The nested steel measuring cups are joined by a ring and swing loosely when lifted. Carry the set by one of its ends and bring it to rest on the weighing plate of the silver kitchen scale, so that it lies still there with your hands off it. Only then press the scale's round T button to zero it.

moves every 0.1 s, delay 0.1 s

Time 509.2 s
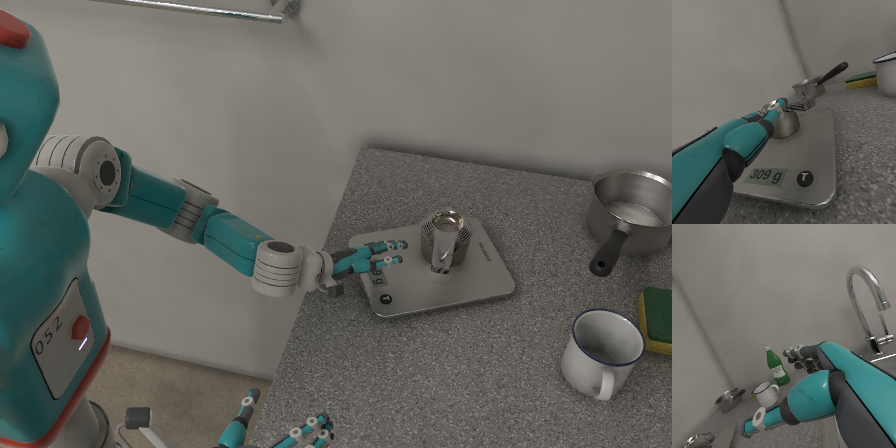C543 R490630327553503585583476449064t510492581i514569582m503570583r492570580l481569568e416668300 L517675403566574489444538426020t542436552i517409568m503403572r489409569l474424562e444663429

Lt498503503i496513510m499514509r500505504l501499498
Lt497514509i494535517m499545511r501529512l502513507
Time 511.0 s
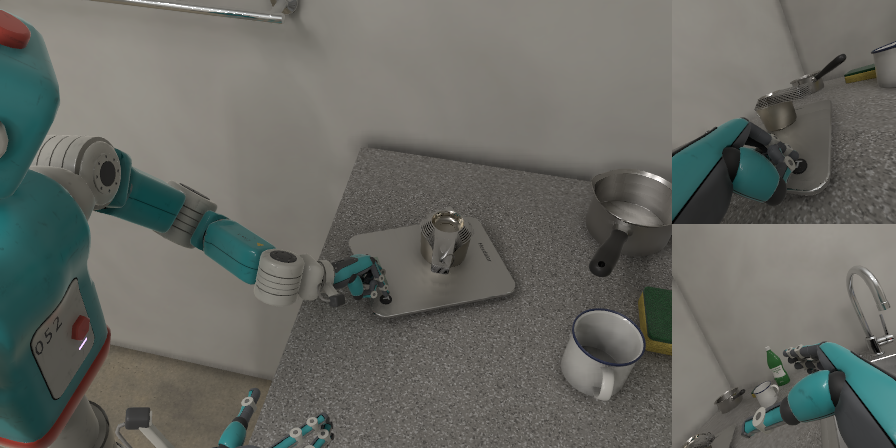C543 R490630327553503585583476449064t510492581i514569582m503570583r492570580l481569568e416668300 L517680403565575489444538426000t514471554i511468582m504471549r493474544l485474539e443665428

L499503500
L499503500
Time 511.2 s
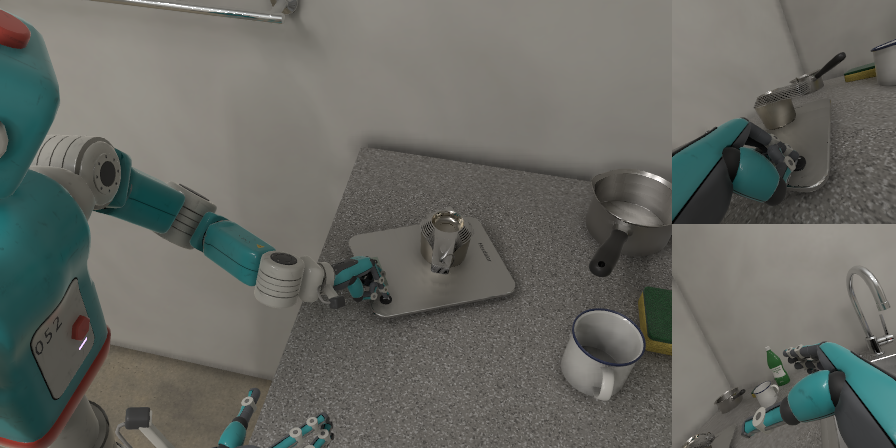C543 R490630327553503585583476449064t510492581i514569582m503570583r492570580l481569568e416668300 L517681403565575489444538426000t514471554i511468582m504471549r493474544l485474539e442665428

L499502500
L498502500
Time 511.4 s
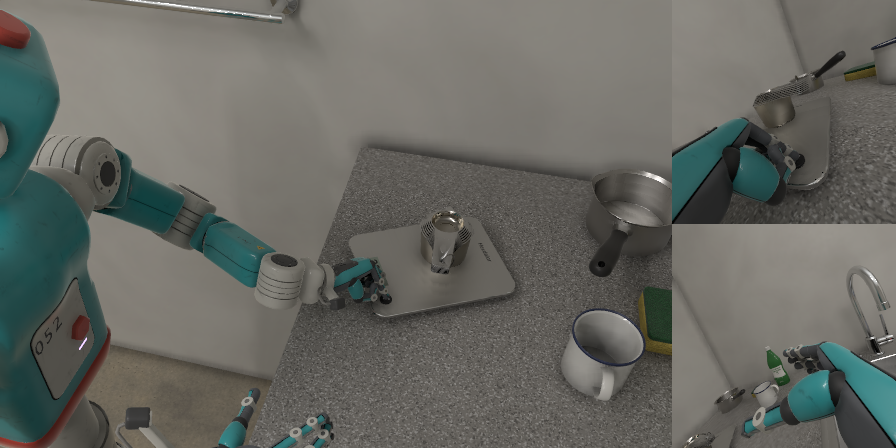C543 R490630327553503585583476449064t510492581i514569582m503570583r492570580l481569568e416668300 L517681403565575489444538426000t514471554i511468582m504471549r493474544l485474539e442665428

hold
L499502500
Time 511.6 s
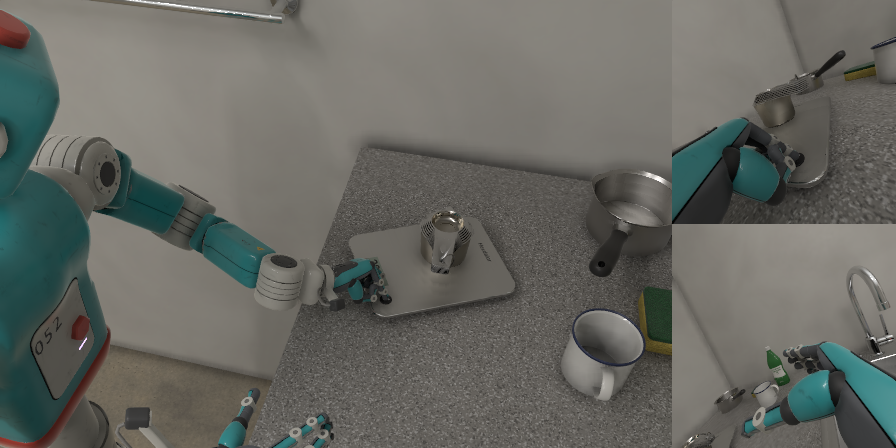C543 R490630327553503585583476449064t510492581i514569582m503570583r492570580l481569568e416668300 L517682403565575489444538426000t514471554i511468582m504471549r493474544l485474539e442665428

hold
L499502500
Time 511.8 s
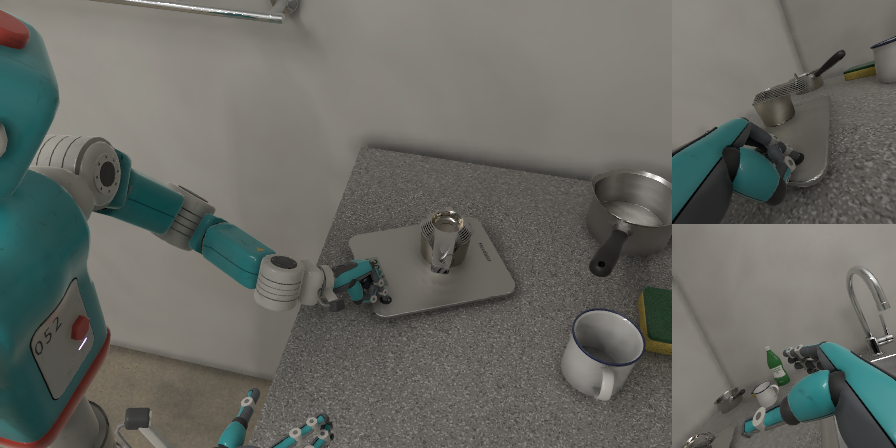C543 R489630327553503585583476449064t510492581i514569582m503570583r492570580l481569568e416668300 L517682403566575489444538426000t514471554i511468582m504471549r493474544l485474539e442665427

L499503500
hold
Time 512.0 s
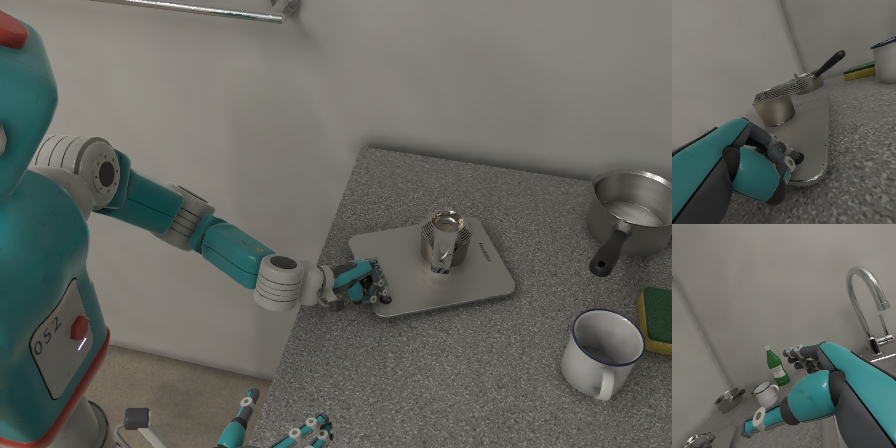C543 R489630327553503585583476449064t510492581i514569582m503570583r492570580l481569568e416668300 L517682403566575489444538426000t514471554i511468582m504471549r493474544l485474539e442665427

L500499500500500500500
L500499501
hold
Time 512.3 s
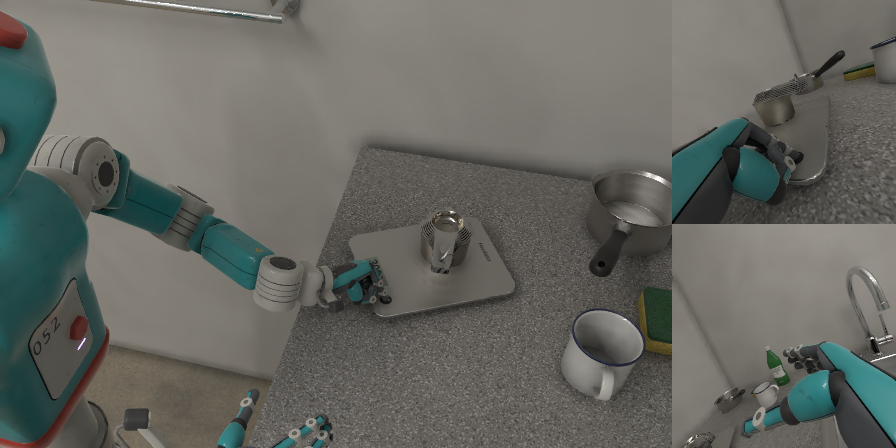C543 R489630327553503585583476449064t510492581i514569582m503570583r492570580l481569568e416668300 L517682403566575489444538427000t514471554i511467583m504471549r493474544l485474539e442665427

hold
L498500500
